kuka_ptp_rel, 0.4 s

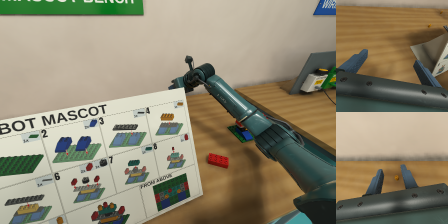R joints 59 35 -37 80 -134 61 11, 704 -249 128, 80 22 -56, 26 -97 0, 41. L joints -18 41 72 130 -84 98 -21, 302 435 159, 74 -34 -57, -42 -91 -1, 110. Torso joints 248. Base. Camera 113 -27 414, 79 -25 -57, -30 -95 0

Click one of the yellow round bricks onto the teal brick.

R: PTP_REL {A1 -4.95, A2 0.03, A3 -0.68, A4 -0.99, A5 -1.57, A6 -5.75, A7 -0.39}
L: PTP_REL {A1 -0.01, A2 -0.04, A3 0.04, A4 -0.02, A5 0.02, A6 0.02, A7 -0.05}
